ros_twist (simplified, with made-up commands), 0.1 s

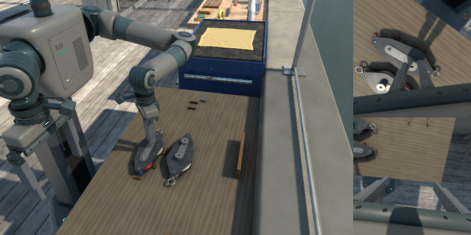R 409 -471 262, 0 0 -100, 0 -100 0, 128. L 465 -97 64, 1 0 -100, -67 74 -1, 28. Base. Camera 834 -784 739, -28 75 -60, 95 32 -4

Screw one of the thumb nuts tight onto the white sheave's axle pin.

right_twist: {linear: {x: 0.000, y: 0.000, z: 0.000}, angular: {x: 0.00, y: 0.00, z: 0.00}}
right_gripper: {position: 0.128}
left_twist: {linear: {x: 0.000, y: 0.000, z: 0.000}, angular: {x: 0.00, y: 0.00, z: 0.00}}
left_gripper: {position: 0.018}
cmd_vel: {linear: {x: 0.000, y: 0.000}, angular: {z: 0.00}}
